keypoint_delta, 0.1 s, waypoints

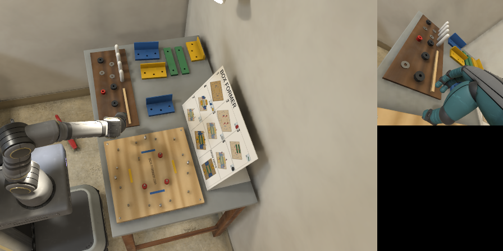R -162 1282 675, 0 100 -1, 18 1 98, 44, tips 13 11 104, 20 68 105, 6 67 105. Base. Camera 1375, 8 88 47, 100 -9 0

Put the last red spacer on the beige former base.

R460500579503500506497500498t500500500i500499500m500500500 B500499499
